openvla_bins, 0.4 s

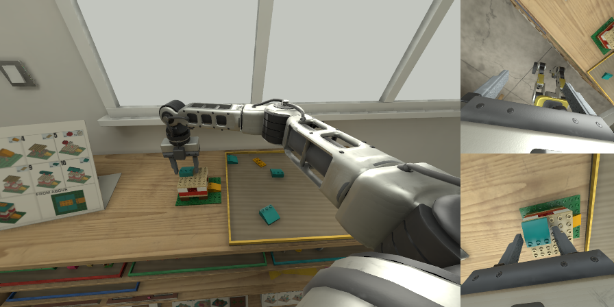R -157 58 550, 0 82 57, 100 -5 7, 61. L -347 25 68, 0 82 57, 84 -31 45, 110. Base. Head -33 35. Camera 457, 0 -82 -57

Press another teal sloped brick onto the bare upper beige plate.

128 122 124 128 128 128 136 128 128 128 128 128 128 255 128 128 128 128 128
